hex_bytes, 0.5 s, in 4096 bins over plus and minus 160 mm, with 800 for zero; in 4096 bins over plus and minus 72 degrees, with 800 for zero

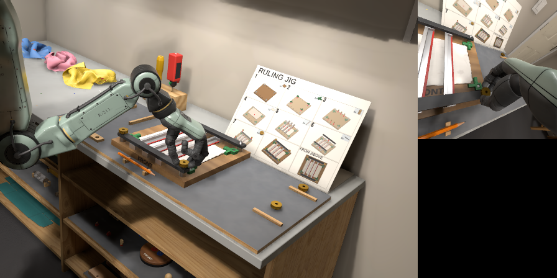R -3 566 1060, -2 100 1, 98 2 18, 21, tips 19 36 148, 31 76 149, 8 77 150, -13 48 72. Base. Camera 1406, 5 42 91, 99 -12 0

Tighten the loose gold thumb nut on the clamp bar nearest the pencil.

80880D806803809C98F1E8008008008008008008008008008008177D8800800800
